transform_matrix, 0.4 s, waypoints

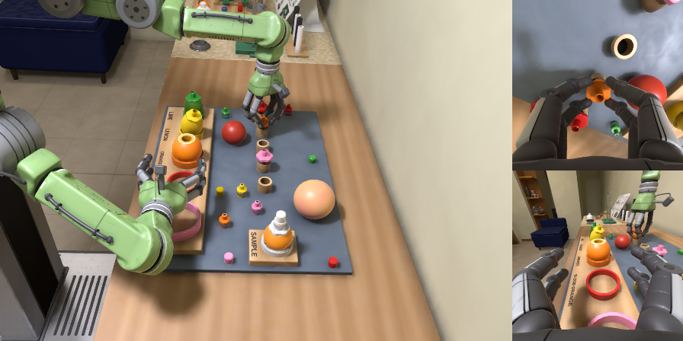R 399 -112 973, 8 99 -11, 100 -8 0, 98, tips 18 -57 147, 18 57 146, -18 57 147, -18 -57 147. L 607 159 926, 0 -1 -100, -87 -50 0, 18, tips 19 18 146, 18 -16 146, -18 -16 146, -18 19 146. Base. Camera 519 -843 1604, 6 76 -65, 100 -3 6
right matrix: 0.006 0.997 0.082 0.399 0.111 -0.083 0.990 -0.112 0.994 0.003 -0.111 0.973; gripper: 0.098; thumb: 0.018 -0.057 0.147; index: 0.018 0.057 0.146; middle: -0.018 0.057 0.147; ring: -0.018 -0.057 0.147
left matrix: 0.501 -0.865 -0.001 0.607 -0.865 -0.501 -0.007 0.159 0.005 0.005 -1.000 0.926; gripper: 0.018; thumb: 0.019 0.018 0.146; index: 0.018 -0.016 0.146; middle: -0.018 -0.016 0.146; ring: -0.018 0.019 0.146
base: 0.000 0.000 0.000

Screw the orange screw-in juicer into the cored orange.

right matrix: 0.006 0.997 0.083 0.399 0.111 -0.083 0.990 -0.113 0.994 0.003 -0.111 0.973; thumb: 0.019 -0.057 0.147; index: 0.018 0.058 0.146; ring: -0.018 -0.057 0.146
left matrix: 0.509 -0.861 -0.001 0.604 -0.861 -0.509 -0.007 0.158 0.006 0.004 -1.000 0.977; gripper: 0.003; thumb: 0.018 0.008 0.142; index: 0.018 0.001 0.139; middle: -0.018 -0.001 0.140; ring: -0.018 0.003 0.140
